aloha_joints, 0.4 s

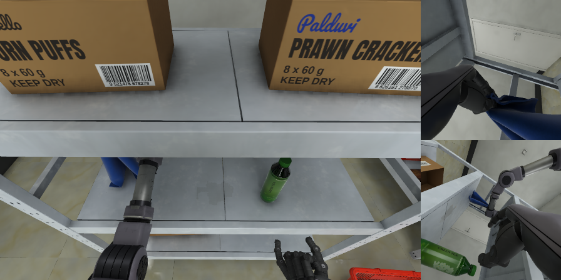R joints -42 40 136 -50 14 -5, 358 -205 186, 99 8 -7, -7 99 9, 41, tips 15 8 124, 24 85 126, 5 43 74, -11 40 66, -27 38 59. L joints 46 -4 59 -77 -61 33, 714 381 238, 13 81 -57, -77 -28 -58, 0, tips 11 -39 124, 21 -50 125, 5 -52 126, -11 -47 122, -28 -48 109. Torso joints 383. Base. Head 0 48. Camera 239 0 695, 67 0 -74, 0 -100 0
[0.802, -0.074, 1.029, -1.345, -1.058, 0.570, 0.00, 0.011, -0.039, 0.124, 0.021, -0.050, 0.125, 0.005, -0.052, 0.126, -0.011, -0.047, 0.122, -0.028, -0.048, 0.109, -0.734, 0.696, 2.374, -0.871, 0.245, -0.094, 0.43, 0.015, 0.008, 0.124, 0.024, 0.085, 0.126, 0.005, 0.043, 0.074, -0.011, 0.040, 0.066, -0.027, 0.038, 0.059, 0.383, 0.000, 0.000, 0.000, 0.001, 0.837]

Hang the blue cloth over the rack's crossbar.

[0.800, 0.079, 1.047, -1.267, -1.037, 0.494, 0.00, 0.021, -0.079, 0.103, 0.019, -0.027, 0.114, 0.005, -0.040, 0.120, -0.011, -0.047, 0.122, -0.028, -0.048, 0.109, -0.733, 0.696, 2.373, -0.872, 0.245, -0.093, 0.43, 0.015, 0.008, 0.124, 0.024, 0.085, 0.126, 0.005, 0.044, 0.074, -0.011, 0.040, 0.066, -0.027, 0.038, 0.060, 0.383, 0.000, 0.000, 0.000, 0.003, 0.837]
